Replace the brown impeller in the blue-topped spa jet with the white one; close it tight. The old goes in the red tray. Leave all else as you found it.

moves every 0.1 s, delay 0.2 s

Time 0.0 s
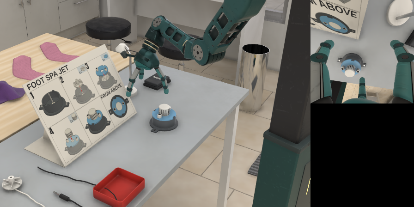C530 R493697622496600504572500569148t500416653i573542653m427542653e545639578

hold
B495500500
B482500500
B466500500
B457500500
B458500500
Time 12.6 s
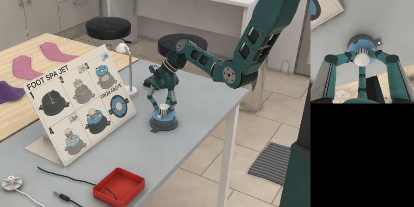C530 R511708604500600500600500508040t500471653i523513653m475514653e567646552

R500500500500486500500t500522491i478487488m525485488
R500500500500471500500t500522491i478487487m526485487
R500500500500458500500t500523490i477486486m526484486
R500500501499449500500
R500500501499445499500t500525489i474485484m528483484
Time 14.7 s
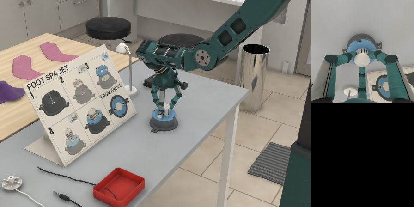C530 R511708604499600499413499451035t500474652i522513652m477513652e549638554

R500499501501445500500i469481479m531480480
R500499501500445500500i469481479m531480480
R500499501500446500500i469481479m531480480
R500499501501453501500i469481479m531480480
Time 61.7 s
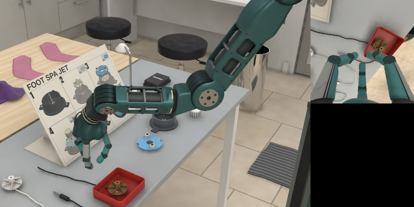C530 R456699506500600499580500440025t500479653i518511653m482510653e536639507

R499500522500505500500 B500500522
R500500522500505500500 B500500521
R500500522500504500500 B500500521
R500499521500504500500 B500500521
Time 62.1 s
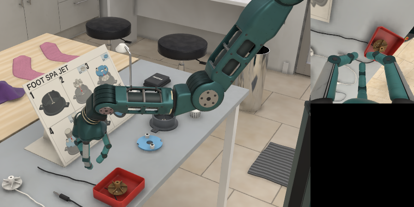C530 R456699506500600500580500439025t500479653i518511653m482510653e536639506

R500499520500504500500 B500500520
R500500520501504500500 B500500519
R499501520501504500500 B500500518
R499500519500504500500 B500500517
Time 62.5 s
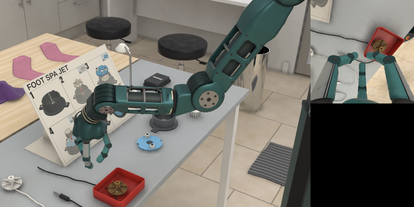C530 R456699506500600500580500440025t500479653i518511653m482510653e536639505

R499500518500504500500 B500500516
R500500517500503500500 B500500516
R500500516500503500500 B500500515
R500500515500503500500 B500500514
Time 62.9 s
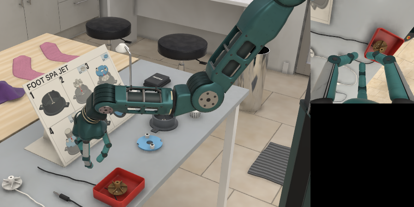C530 R456699507500600500579500439025t500479653i518511653m482510653e536639505

R500500514500503500500 B500500513
R500500514500503500500 B500500513
R500500513500503500500 B500500512
R500500512 B500500510
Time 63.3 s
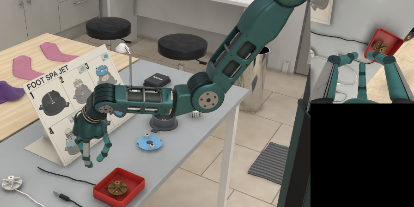C530 R456699508500600500579500439025t500479653i518511653m482510653e536639505

R500500512500502500500 B500500509
R500500511500502500500 B500500509
R500500509501502500500 B500500508
R500500508501502500500 B500500506
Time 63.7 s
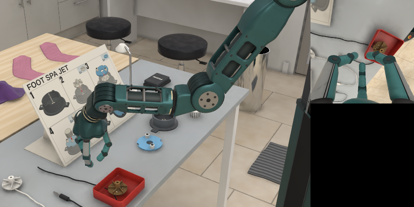C530 R456699509500600500579500439025t500479653i518511653m482510653e536639505

R500500508500502500500 B500500505
R500499507 B500500505
R500499505500501500500 B500500504
R500500504
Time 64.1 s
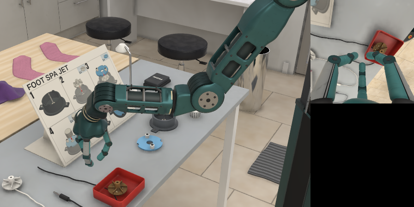C530 R456699509500600500579500438025t500479653i518511653m482510653e536639505

R500500504500501500500 B500500501
R500500504
hold
R500500502
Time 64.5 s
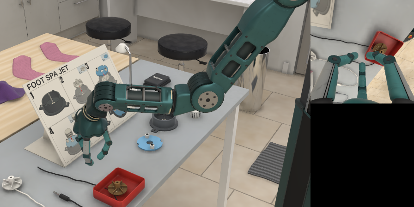C530 R456699510500600500578500437025t500479653i518511653m482510653e536639505

R500500501
hold
hold
B502500500
B510500500
